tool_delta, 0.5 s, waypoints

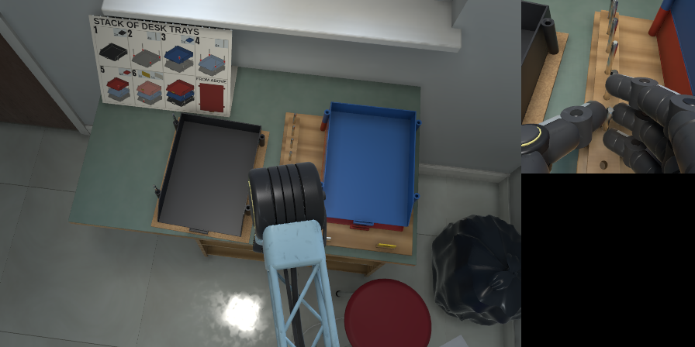R 73 1436 486, 17 63 76, 99 -11 -13, 4, tips 0 -14 175, 30 6 177, 0 13 178, -30 6 177. Camera 1522, 0 94 34, 100 0 0

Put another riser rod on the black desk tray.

R530504477500500500496t500505498i500499499m500494498r500499499
